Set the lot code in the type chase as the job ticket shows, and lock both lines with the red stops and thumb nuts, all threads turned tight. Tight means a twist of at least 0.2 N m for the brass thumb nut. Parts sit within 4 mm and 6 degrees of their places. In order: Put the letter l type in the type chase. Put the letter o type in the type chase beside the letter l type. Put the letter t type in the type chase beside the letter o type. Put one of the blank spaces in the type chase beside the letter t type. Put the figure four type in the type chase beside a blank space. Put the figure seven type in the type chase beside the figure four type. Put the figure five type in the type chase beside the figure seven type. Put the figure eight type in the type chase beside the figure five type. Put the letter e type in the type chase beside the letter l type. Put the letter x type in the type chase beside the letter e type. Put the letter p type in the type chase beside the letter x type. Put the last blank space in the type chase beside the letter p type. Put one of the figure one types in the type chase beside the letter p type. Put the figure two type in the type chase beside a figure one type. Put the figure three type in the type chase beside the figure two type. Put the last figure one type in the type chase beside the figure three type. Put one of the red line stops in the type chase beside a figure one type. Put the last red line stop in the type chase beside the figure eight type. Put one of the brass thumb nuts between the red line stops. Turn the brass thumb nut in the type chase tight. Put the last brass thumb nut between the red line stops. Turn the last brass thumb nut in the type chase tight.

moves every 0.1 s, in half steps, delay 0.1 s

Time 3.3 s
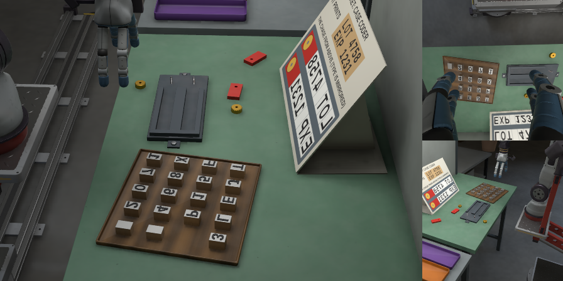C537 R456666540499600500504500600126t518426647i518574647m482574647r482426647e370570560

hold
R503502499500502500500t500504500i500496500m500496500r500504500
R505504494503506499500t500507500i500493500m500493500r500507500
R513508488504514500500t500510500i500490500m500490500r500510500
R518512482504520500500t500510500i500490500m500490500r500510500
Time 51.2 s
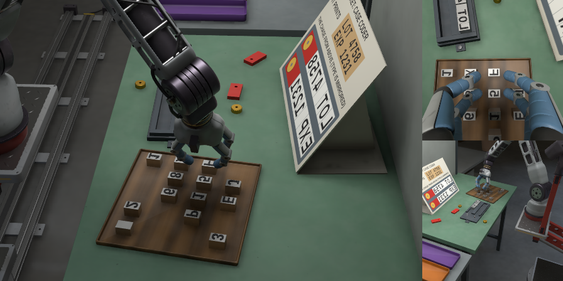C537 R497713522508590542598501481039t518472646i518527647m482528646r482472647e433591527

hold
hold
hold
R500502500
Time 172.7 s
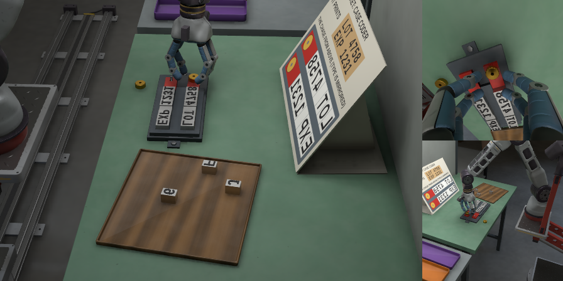C537 R488717609498599486599500485034t518475647i518525646m482525646r482475647e429588586

R514500503500384500500
R514500507498384499500
R512500508498386499500
R510500512500386500500
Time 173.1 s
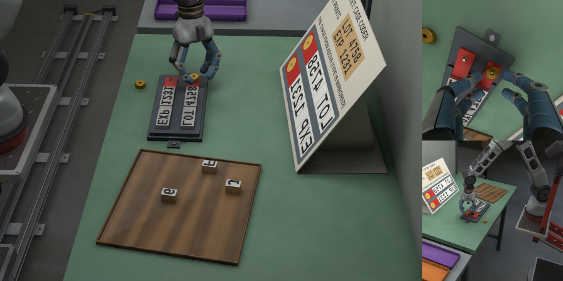C537 R491717610509599489578500563034t518475647i518525646m482525646r482475647e427586585

R508500511500386500500
R505500512500390500500
R503500513500394500500
R500500513500396500500
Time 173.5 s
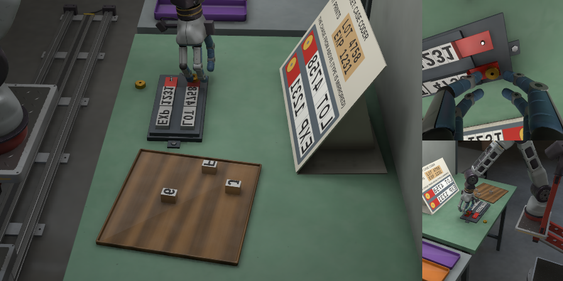C537 R492717612513599497519500598034t518475647i518525646m482525646r482475647e427585584

R496500512498398499500
R495500511498400499500
R492500512500400500500
R490500511500400500500
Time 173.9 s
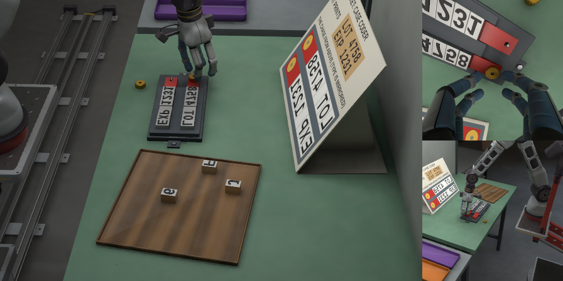C537 R492717615511599508442500581034t518475647i518525646m482525646r482475647e427585582

R489502508500398500500
R490506506500400500500
R490510502500414500500
R492512503500434500500
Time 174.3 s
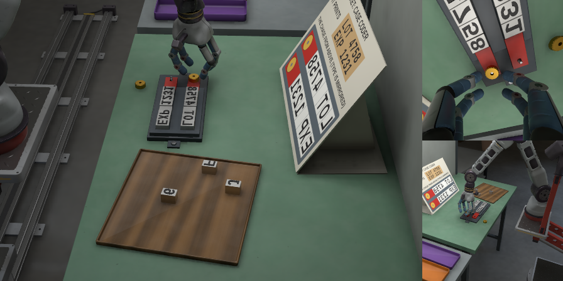C537 R489718617503599513403500524034t518475647i518525646m482525646r482475647e429586582

R496508500500462500500
hold
R500500500
hold
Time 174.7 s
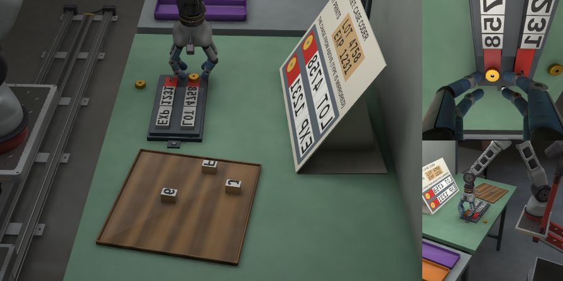C537 R488719617500599514400500501034t518475647i518525646m482525646r482475647e430587582

hold
hold
hold
R500502500
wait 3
R501500498500502500500t500504500i500497500m500497500r500503500
R501498498500506500500t500507500i500494500m500493500r500507500
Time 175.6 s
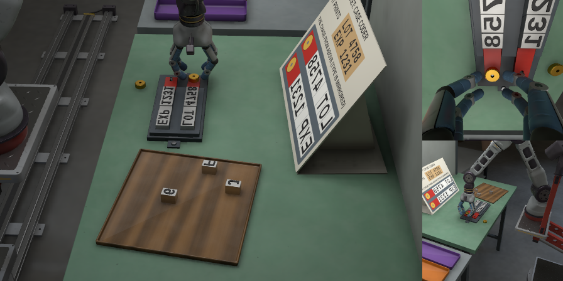C537 R488719617500599514400500501034t518475647i518525646m482525646r482475647e430587582

R501498498500508500500t500505500i500490500r500505500
R500500500500510500500t500505500i500496500r500505500
R503502499500526500500t500505500i500495500m500495500r500505500
R507500499500548500500t500504498i500495498m500495498r500505498
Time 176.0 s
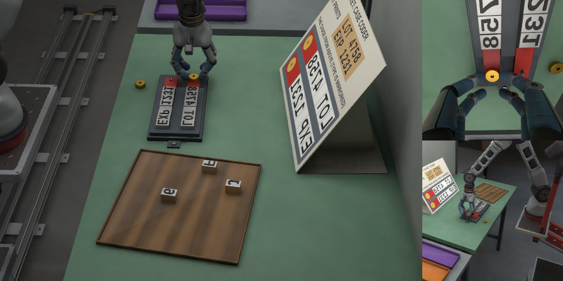C537 R488719617501599514400500506022t518480647i518519647m482519646r482480647e430587582

R508500497500574500500t500509496i500486495m500487495r500513495
R511500496500592500500t500515493i500478490m500481491r500519491
R511498492500600500500i500478490m500483492r500517492
R509498491500602500500t500517493i500477490m500488495r500512495
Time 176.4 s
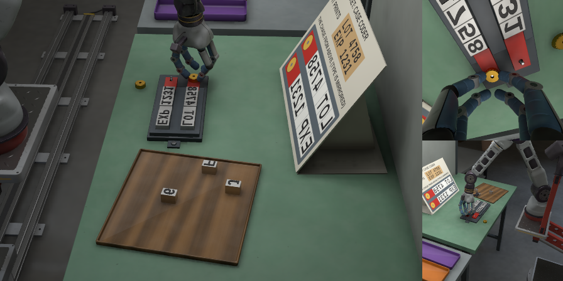C537 R491719616508599511419500559018t518483646i518517646m482506642r482494642e429586583

R507498490500602500500t500516494m500490496
R506498487500600500500
R505498487501600498500
R502498487501602498500
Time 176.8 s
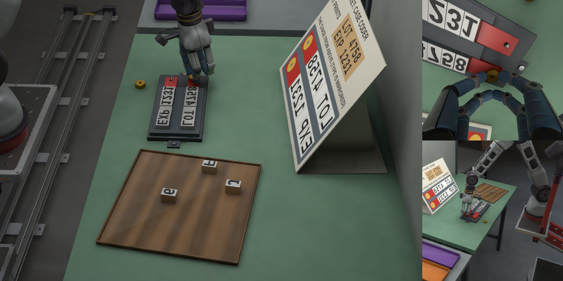C537 R492719614513599503478500598018t518483646i518518646m482506642r482494642e428586584

R499498488502606501500
R496500487502610501500
R494500486500614500500
R490500488500614500500
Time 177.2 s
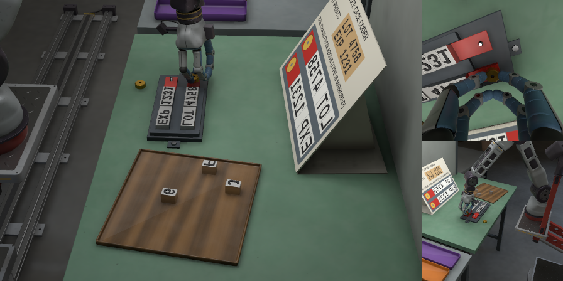C537 R492719611512599493551500586018t518483646i518517646m482506642r482494642e428587586

R489500490500614500500
R487500494502616501500
R487500495502616501500
R485500499500616500500
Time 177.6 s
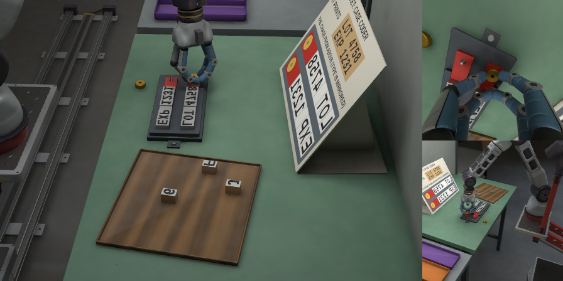C537 R489719609503599487598500521018t518483646i518517646m482506642r482494642e430588587

R486500502500614500500
R487500504502614501500
R487500507502616501500
R489500508500616500500
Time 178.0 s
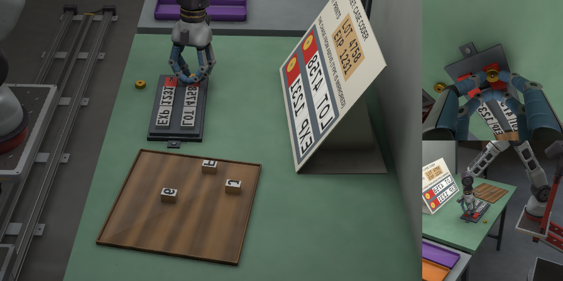C537 R486720609492599489582500443018t518483646i518517646m482506642r482494642e432589586

R490500511500614500500
R494498513500614500500
R495498513500616500500
R500500513500616500500
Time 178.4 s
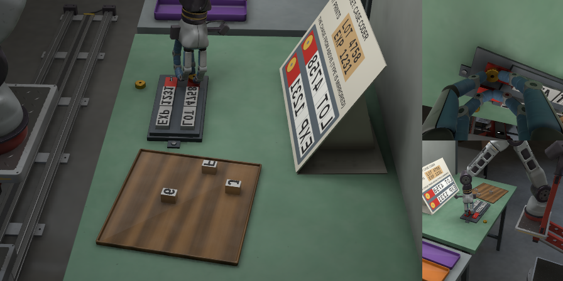C537 R484719612486599498515500401018t518483646i518517646m482506642r482494642e433589585

R502500514503614499500
R504500513503614499500
R508498511500612500500
R507500508500592500500
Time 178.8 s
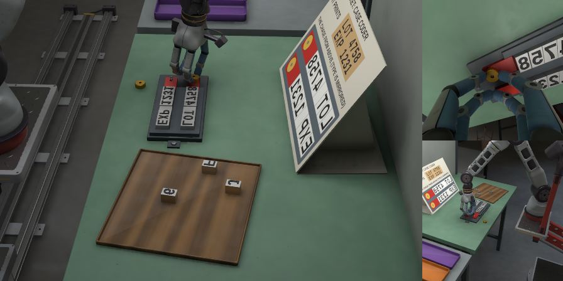C537 R485720615489599509438500422018t518483647i518517646m482506642r482494642e432588583

R506500505500568500500
R503498504500536500500
R502498501500514500500
hold
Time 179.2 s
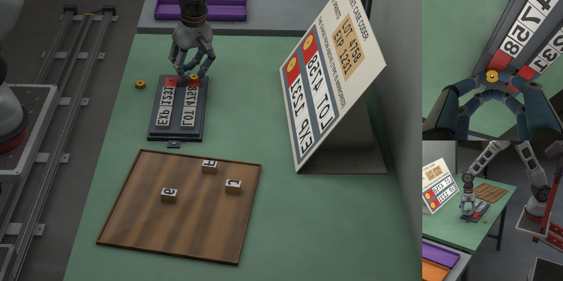C537 R486720617493599512412500453018t518483647i518517646m482506642r482494642e432588583

hold
hold
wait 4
R499498502500496500500t500509497i499488496m500495498r500505498
R497498501500494500500t500499500i500499500m500499500r500501500
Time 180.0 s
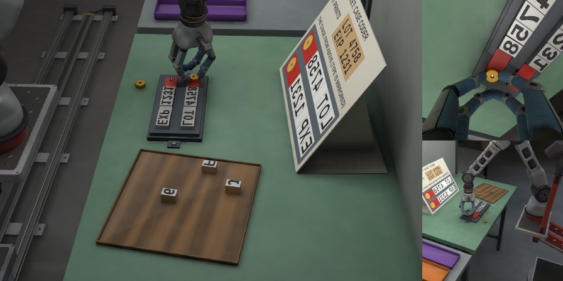C537 R486720617493599512412500453018t518483647i518517646m482506642r482494642e432588583

R498496499500494500500i500501500m500501500r500499500
R498496499500490500500
R496492498500472500500t500500499i500501499m500501499r500499499
R495488497500450500500m500501500r500499500
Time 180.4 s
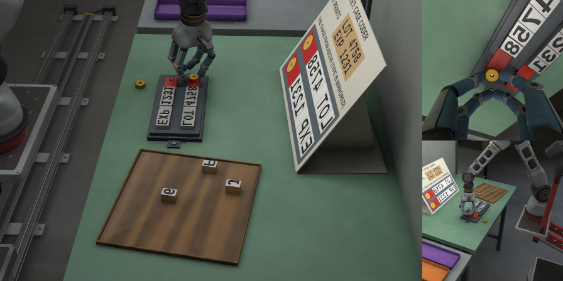C537 R486719616492599512417500444022t518481647i518519646m482507642r482492643e431587582

R493488492500422500500t500495500i500504500m500505501r500495501
R492494489498400499500t500493501i500507501m500513503r500487503
R493500487498388499500t500495500m500515503r500486503
R496500487500386500500m500512503r500488503
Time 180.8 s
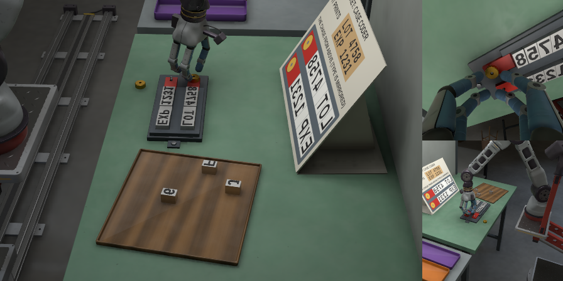C537 R484717614487599504469500405033t518475647i518524647m482517645r482483645e431588583

R499500484499386502500m500508502r500493502
R503500486498386499500r500496501
R506502487498386499500
R508500488500386500500r500498500
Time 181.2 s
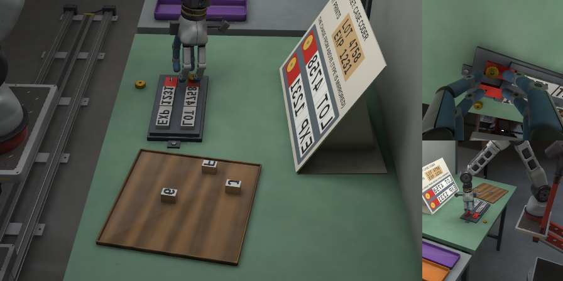C537 R484717611488599493548500412034t518475646i518525647m482525647r482476647e431588585

R510500489499386502500
R512500490498386499500
R514500494498386499500
R513500496500386500500
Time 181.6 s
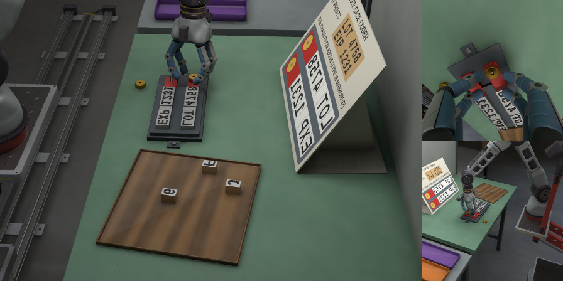C537 R487717609497599486597500475034t518475646i518525647m482525647r482474647e430588586

R513500500500386500500
R514500503500384500500
R514500507498384499500
R512500508498386499500
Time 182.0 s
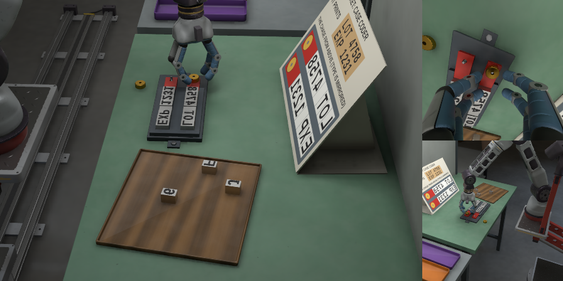C537 R490717609507599488584500554034t518475646i518525647m482525647r482474647e428587586

R510500512500386500500
R507500513500386500500
R504500513500390500500
R503500513500394500500
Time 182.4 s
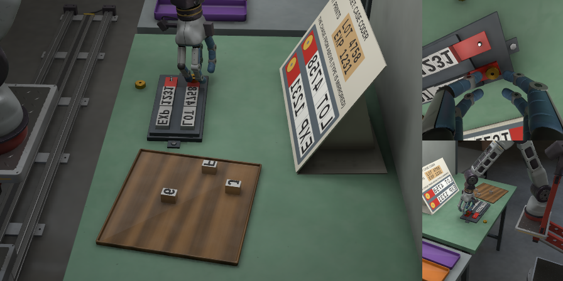C537 R492717612514599497519500598034t518475646i518525647m482525647r482474647e427585584

R501500512500398500500
R496500512498398499500
R494500513498400499500
R492502512500400500500
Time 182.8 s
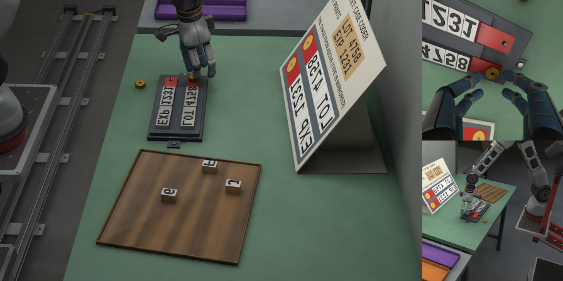C537 R492717615512599507449500586034t518475646i518525647m482525647r482474647e427585583

R491500509500400500500
R490502506500398500500
R490504506500398500500
R491510504500414500500
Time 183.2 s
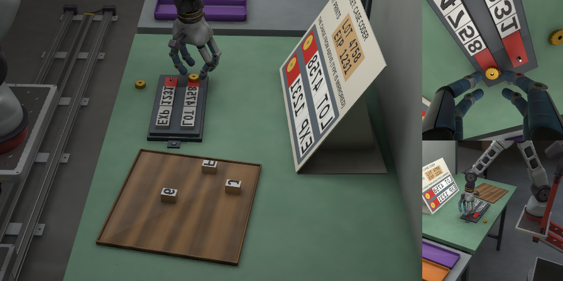C537 R489718617504599513405500531034t518475646i518525647m482525647r482474647e428586582

R492512503500434500500
R496508500500462500500
hold
hold
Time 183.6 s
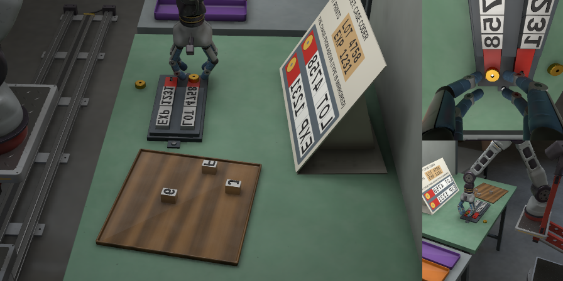C537 R488719617500599514400500501034t518475646i518525647m482525647r482474647e430587582

hold
hold
hold
R500502500
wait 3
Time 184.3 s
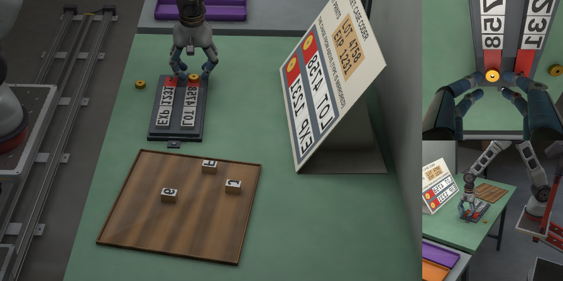C537 R488719617500599514400500501034t518475646i518525647m482525647r482474647e430587582

Rt500503500i500496500m500497500r500503500
R499500502500502500500t500506500i500492500m500493500r500507500
R499500502500504500500t500509500i500489500m500490500r500510500
R500500500500506500500t500511500i500489500m500489500r500512500
R500500500500506500500t500505498i500492497m500492497r500507497
R500502500500510500500t500515493i500477488m500480490r500520490
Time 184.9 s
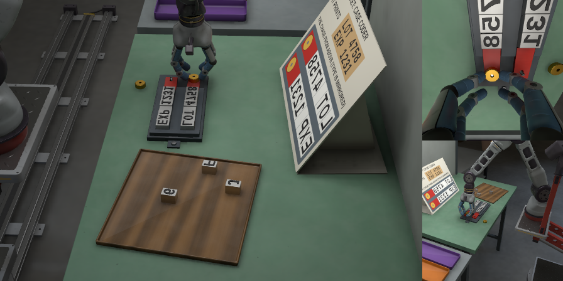C537 R488719617501599514400500504021t518481647i518519648m482515647r482485647e430587582

R503502499500526500500t500525486i500463477m500470480r500530481
R507500499500548500500t500527485i500462476m500472481r500528482
R509498496500574500500t500529485i500461477m500475484r500525485
R512498495500590500500m500475485
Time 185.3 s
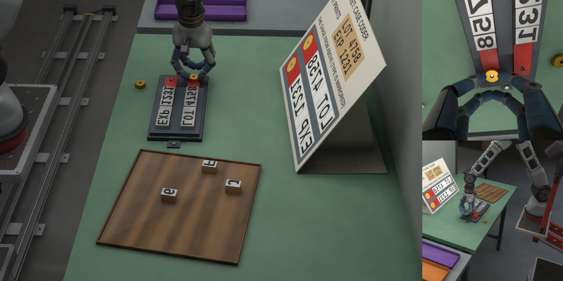C537 R489720617504599513404500528017t518483645i518516646m482505640r482495641e429586582

R511498492500598500500t501528486
R509498491500598500500
R507498490500598500500
R504498488500598500500
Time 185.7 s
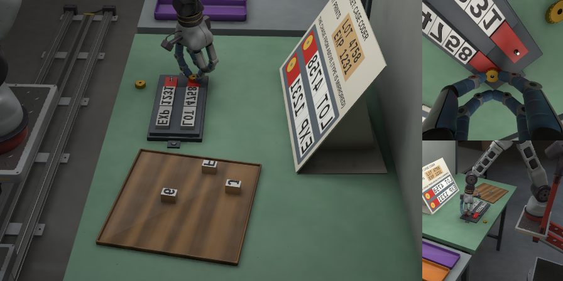C537 R492720615512599508444500583017t518483646i518517646m482504641r482495641e428586583

R502498487502598501500
R500498487502598501500
R497500487500600500500
R495500488500598500500
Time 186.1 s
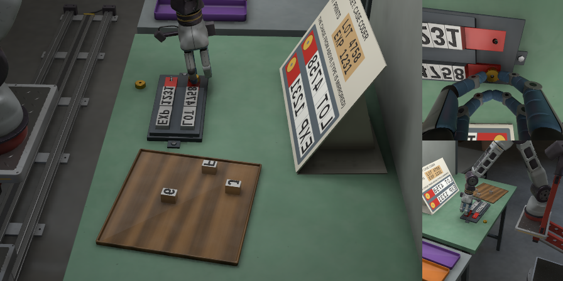C537 R492720612514599499510500599017t518483646i518517646m482504641r482495641e428586585

R495498488500590500500
R493498492499580502500
R492500494501570503500
R494500495502564501500
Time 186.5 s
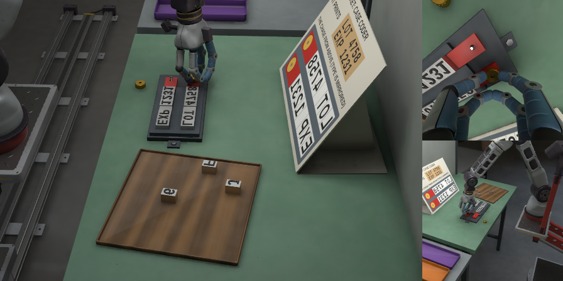C537 R491720610511599490566500575017t518483646i518517646m482504641r482495641e429587586

R493498496500562500500
R492498498500562500500
R492498498500562500500
R492498498502564501500
